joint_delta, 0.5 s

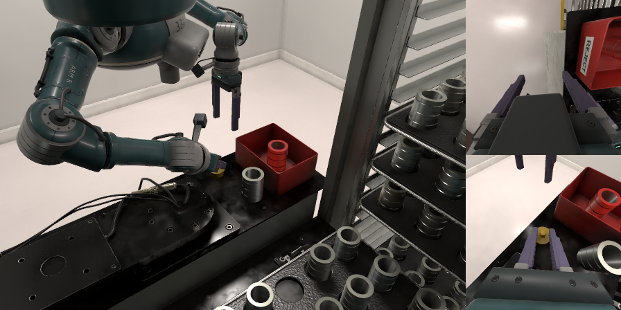R joints 21 77 -60 117 -67 34 -74, 248 -146 125, 14 73 -67, 98 -19 0, 23. L joints 55 18 -73 117 62 -102 134, 242 12 153, 0 -11 -99, 70 -71 7, 80. Torso joints 629. Camera 405 -831 701, -13 78 -62, 99 17 0

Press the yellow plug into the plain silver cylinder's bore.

R497498494502483489512477
